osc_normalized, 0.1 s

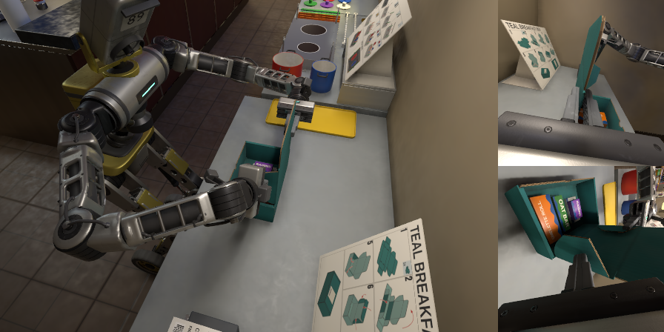R 520 -196 187, 16 76 -63, -2 64 77, 0. L 551 6 199, -1 -100 -8, -100 1 0, 9. Base. Camera 606 -637 753, -18 64 -74, 96 27 0

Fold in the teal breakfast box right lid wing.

[-0.035, -0.002, -0.018, 0.000, 0.000, 0.000, 1.00, -0.046, 0.001, -0.007, 0.002, -0.106, 0.001, 0.89, 0.000, 0.000, 0.000]
